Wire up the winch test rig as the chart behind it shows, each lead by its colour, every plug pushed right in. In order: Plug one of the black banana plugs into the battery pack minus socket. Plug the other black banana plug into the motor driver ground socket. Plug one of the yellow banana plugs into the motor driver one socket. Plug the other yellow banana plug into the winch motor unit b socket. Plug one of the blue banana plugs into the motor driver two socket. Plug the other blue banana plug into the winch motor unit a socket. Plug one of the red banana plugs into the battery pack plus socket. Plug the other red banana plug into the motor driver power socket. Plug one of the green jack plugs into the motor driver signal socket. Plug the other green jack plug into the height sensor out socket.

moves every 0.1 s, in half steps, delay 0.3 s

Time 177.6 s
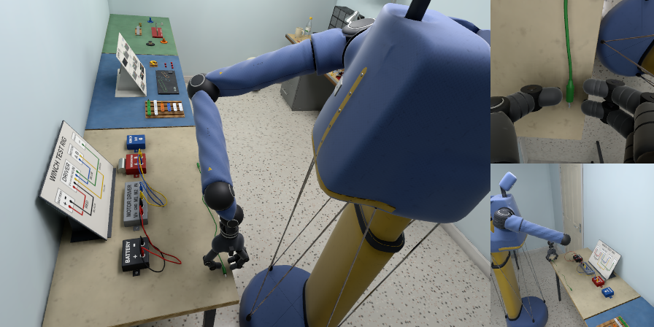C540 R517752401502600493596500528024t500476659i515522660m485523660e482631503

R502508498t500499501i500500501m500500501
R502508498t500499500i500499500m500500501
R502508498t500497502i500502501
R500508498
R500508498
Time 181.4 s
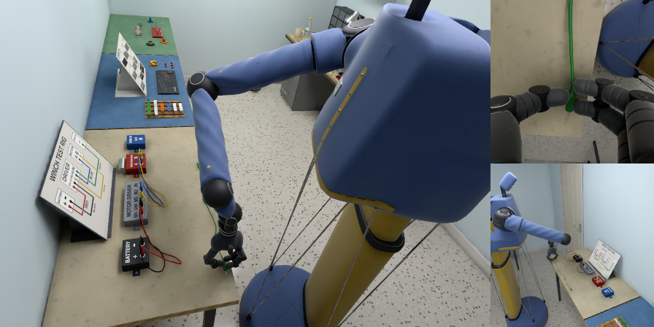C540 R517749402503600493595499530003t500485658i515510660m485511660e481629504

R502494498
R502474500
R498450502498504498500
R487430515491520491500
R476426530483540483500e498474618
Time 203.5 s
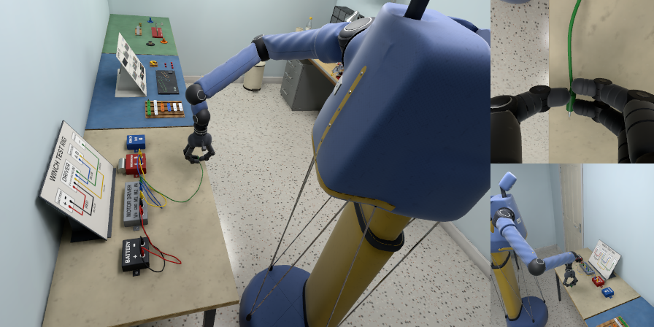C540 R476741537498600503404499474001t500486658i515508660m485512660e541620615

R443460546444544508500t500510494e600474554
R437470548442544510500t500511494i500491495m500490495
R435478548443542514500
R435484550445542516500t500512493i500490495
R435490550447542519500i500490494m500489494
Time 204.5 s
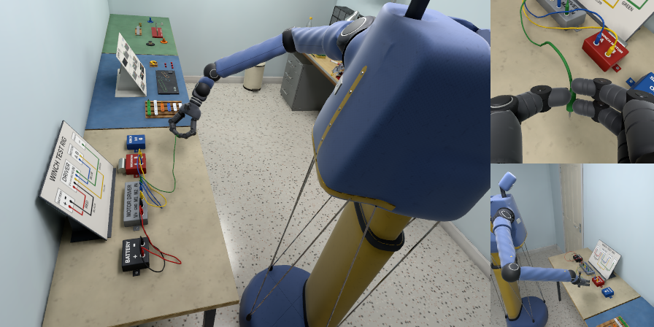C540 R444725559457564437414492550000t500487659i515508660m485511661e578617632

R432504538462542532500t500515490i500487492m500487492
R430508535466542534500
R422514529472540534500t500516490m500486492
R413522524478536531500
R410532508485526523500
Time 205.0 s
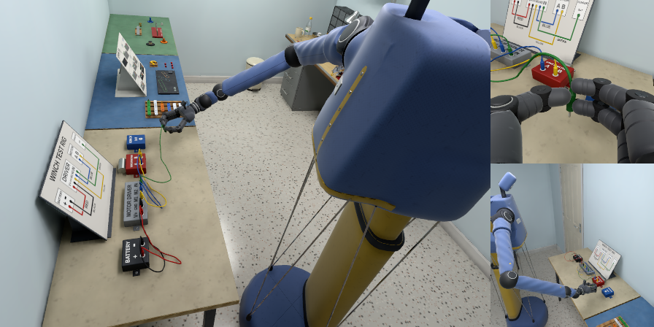C540 R425725570424527441438495578000t500487659i515507660m485511661e584636625

R415538491493516512500e431578420
R431532482t500517489i500486492e434548438
R455524481
R481516485
R496504494
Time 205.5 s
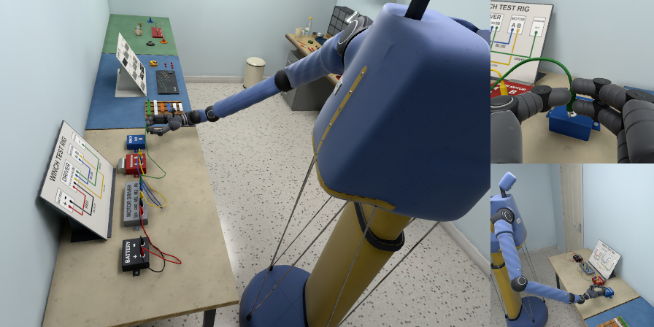C540 R402732572412507453453496588000t500487659i515507661m485511661e572659606

hold
Rt500515490i500488492m500487492
hold
R500498496
R498500496500500498500
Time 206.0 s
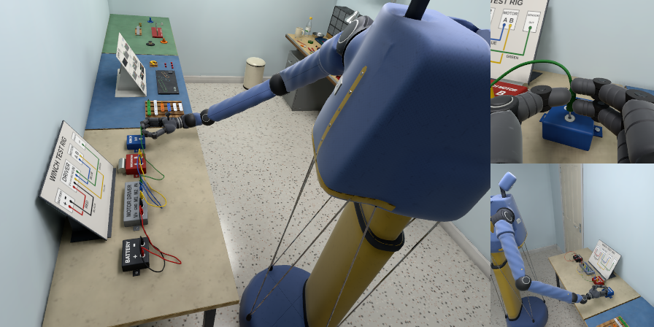C540 R400734570411507454454496589000t500487659i515507661m485511661e569661603

R496504496498500496500
R496504498496500496500
R494504496
R496502498498500498500
R498500496
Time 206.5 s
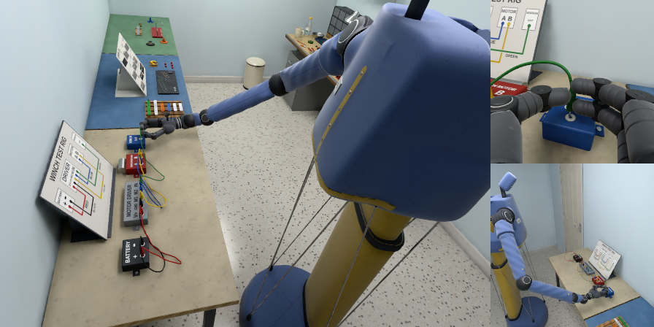C540 R398736570412508454454498589000t500487659i515507661m485511661e568661602

R500500498
R500500496
R500502498
R502502498
R502504498
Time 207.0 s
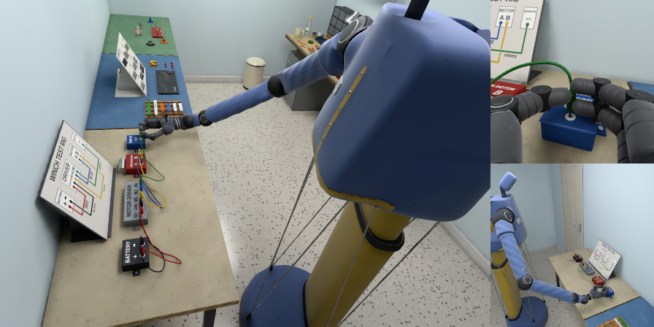C540 R397737570412508454454500589000t500487659i515507661m485511661e567662601

R504504498
R504504498t500517488i500486491m500485491
R504504498
hold
hold
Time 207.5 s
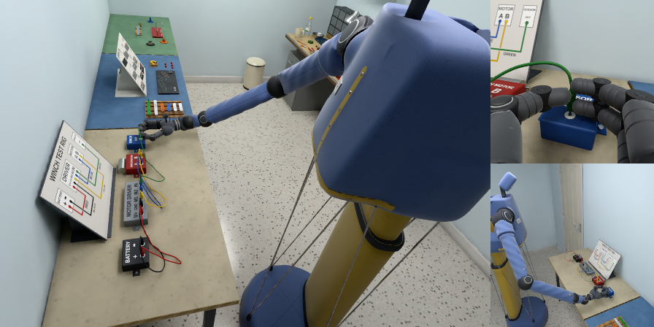C540 R397738570412508454454500589000t500487659i515507661m485511661e566663600

hold
hold
hold
R504498498
R504502498
R504506500
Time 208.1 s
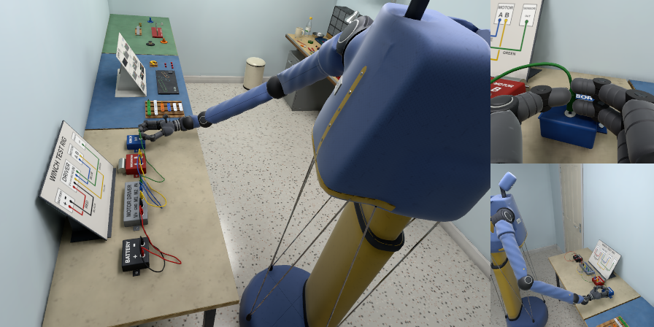C540 R397739570412508454454500589000t500487659i515507661m485511661e566663600

R504510500
R504512498
R504516500
R504518500
hold
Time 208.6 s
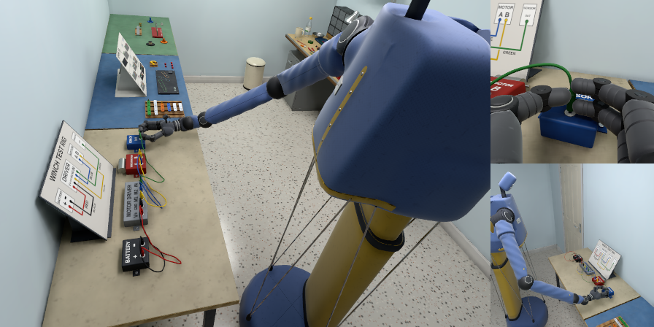C540 R397739570412508454454500589000t500487659i515507661m485511661e565664599

hold
R504504500t500517489
R504500500t500511492i500493494m500491494
Rt500501497i500503498m500500497
R504498498t500495500i500510500m500506499
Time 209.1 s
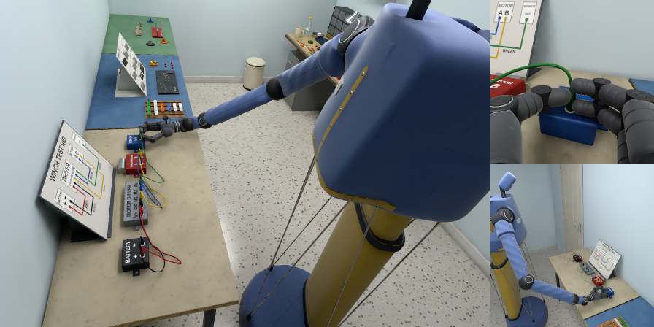C540 R397740570412508454454500589000t500487659i515507661m485511661e565664598

Rt500494500i500510500m500506499
Rt500494501i500508501m500506501
Rt500498500i500503500m500505501
R506494500t500497500i500503500m500506500
R516482507t500490500i500510500m500514500
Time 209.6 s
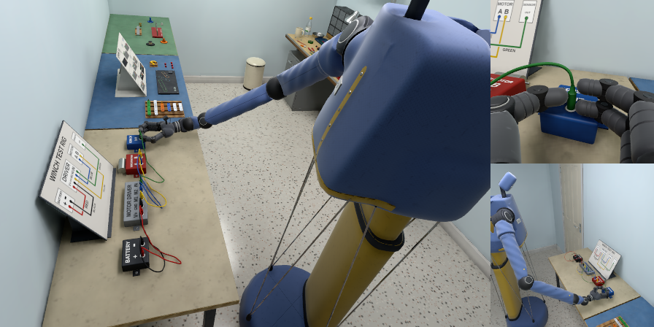C540 R397741570412509454454500589013t500481659i515517660m485517660e565664599

R533468516t500488501i500512500m500513500
R552452525502500498500m500508500
R566442532504500496500m500502500
R575430537507500488500t500498499e579434575
R579426537511498479500e585424577
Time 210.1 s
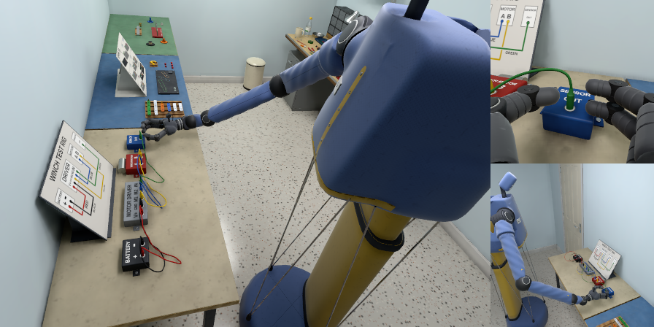C540 R404736573412510454454500589038t500470659i515529660m485531660e573660605

R581424537514498473500e577406577
R579426537514498473500e561386576
R572432533512498475500e546386565
R564442530511498477500
R550454523507496486500
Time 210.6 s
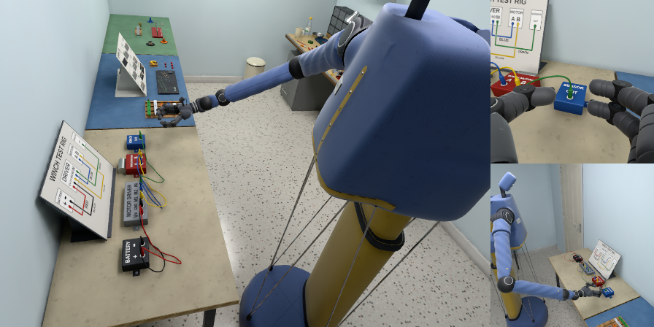C540 R424718583415530457455499589040t500468658i515530660m485531660e594637626

R533466518505496492500
R519482509
hold
hold
hold
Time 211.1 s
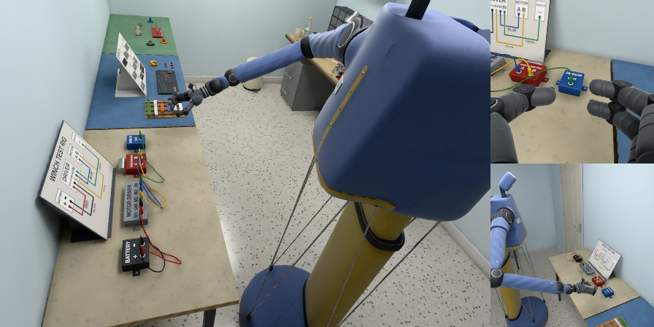C540 R435709589419542458454499589041t500468658i515530660m485531660e601618635

hold
hold
hold
hold
hold
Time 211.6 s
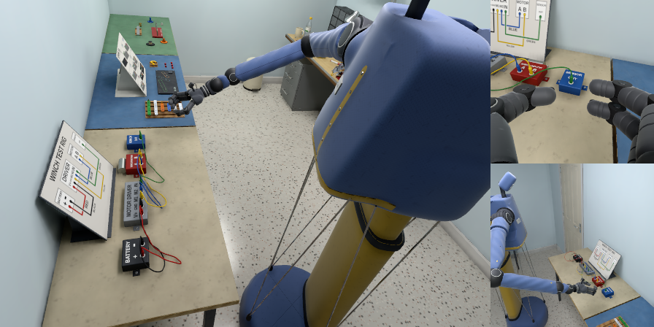C540 R435709589420542458453499589041t500468658i515530660m485531660e602618635

hold
hold
hold
hold
hold
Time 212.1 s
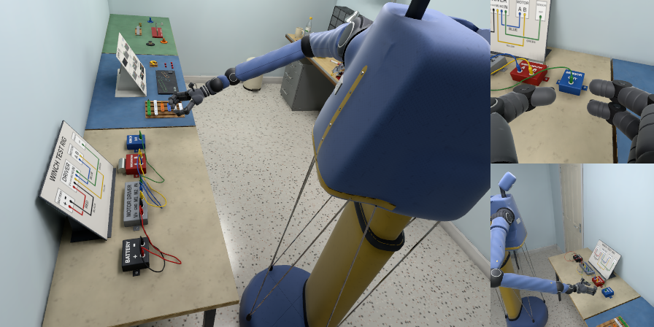C540 R435709589420542458453499588041t500468658i515530660m485531660e602618635

done
